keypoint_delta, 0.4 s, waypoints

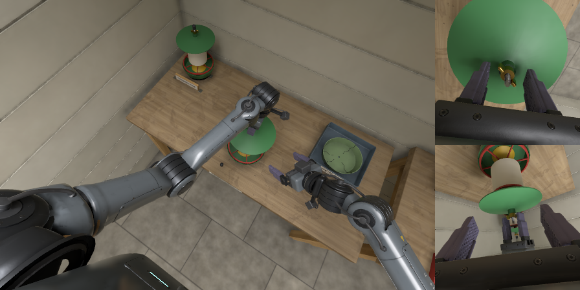R 237 672 193, -33 70 63, -89 0 -46, 94. L 149 725 363, 0 100 0, -46 0 -89, 52. Base. Camera 1016, 0 93 36, 100 0 0

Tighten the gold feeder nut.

R499500500502501500502501501 L500500500519499536482499465 B500499500
